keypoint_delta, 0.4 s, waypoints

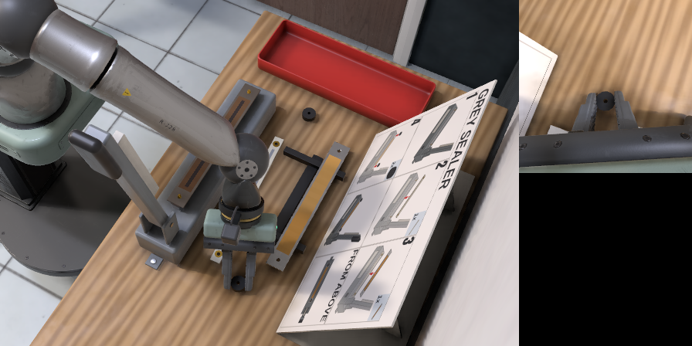R -31 1080 402, -5 83 -55, -100 0 8, 24. Camera 1097, 0 87 49, 100 0 0

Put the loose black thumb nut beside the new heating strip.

R500501500512499498488499500
